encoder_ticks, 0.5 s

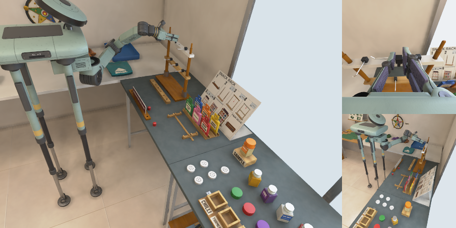R joints -57 96 49 115 128 83 -48, 815 24 1234, 96 0 -29, -1 -100 -6, 17. Torso joints 615. Base. Camera 86 -1321 1772, 39 68 -62, 90 -43 9
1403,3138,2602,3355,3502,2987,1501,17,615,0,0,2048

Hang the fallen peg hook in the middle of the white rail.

1401,3084,2629,3308,3560,2902,1518,0,615,0,0,2048
